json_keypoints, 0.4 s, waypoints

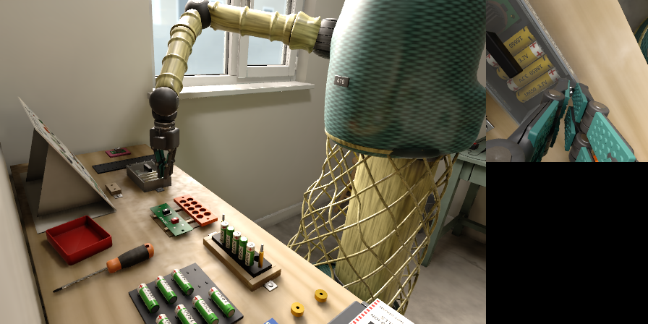R 694 -207 59, 2 0 -100, -81 59 -2, 7. Base. Camera 872 729 484, -41 -83 -38, -91 42 6
{"arm": {"points": [691.0, -207.2, 178.5, 704.9, -215.4, 58.8, 682.8, -199.4, 58.3]}, "base": [0.0, 0.0, 0.000]}

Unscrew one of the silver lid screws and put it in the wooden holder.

{"arm": {"points": [678.9, -205.2, 178.2, 690.5, -203.8, 58.3, 671.0, -208.0, 58.0]}}
